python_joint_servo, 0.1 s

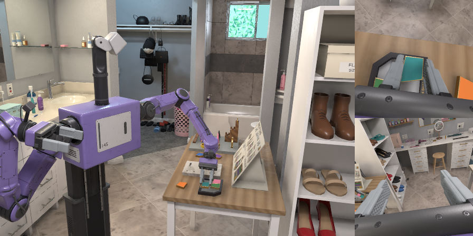R joints 1 39 -115 140 70 106 -39, 351 -352 481, 82 55 -19, 55 -83 -2, 94. L joints 13 98 128 109 -25 -42 95, 391 364 59, 26 -61 -74, -92 -39 0, 38. Torso joints 832. Base. Camera 1124 -835 809, -59 76 -28, 79 61 1
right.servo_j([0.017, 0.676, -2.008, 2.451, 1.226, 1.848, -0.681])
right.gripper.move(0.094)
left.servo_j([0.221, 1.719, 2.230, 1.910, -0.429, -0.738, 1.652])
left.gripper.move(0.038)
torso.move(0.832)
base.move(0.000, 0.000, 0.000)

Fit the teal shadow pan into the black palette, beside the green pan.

right.servo_j([0.018, 0.676, -2.007, 2.451, 1.226, 1.848, -0.681])
left.servo_j([0.245, 1.705, 2.214, 1.897, -0.443, -0.768, 1.659])
left.gripper.move(0.031)
